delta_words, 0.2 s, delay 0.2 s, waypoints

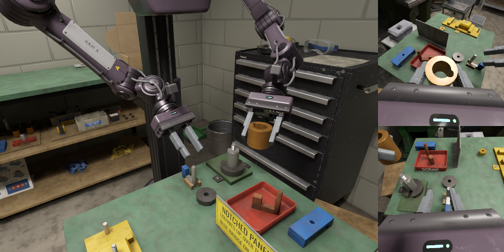R -6 325 511, 51 62 -60, -76 0 -65, 36. L 161 284 499, -43 55 -72, -86 0 52, 57. Base. Camera 1197, -2 44 90, 100 4 0

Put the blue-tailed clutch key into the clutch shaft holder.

R left 43 down 37 away 36 tipnear 1 cw 8 tipright 1 L right 1 up 2 away 1 tipaway 0 close 10 B500500500
